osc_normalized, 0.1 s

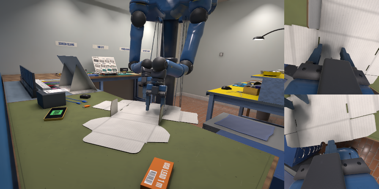R 371 -51 37, 48 12 -87, 0 -99 -14, 0. L 552 55 25, 18 -1 -98, 0 -100 1, 62. Base. Camera 1262 208 272, -93 -29 -23, -31 95 4

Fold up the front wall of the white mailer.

[-0.026, -0.004, -0.093, -0.024, -0.016, 0.001, 0.99, -0.003, 0.001, -0.027, 0.000, 0.000, 0.000, -0.32, 0.000, 0.000, 0.000]
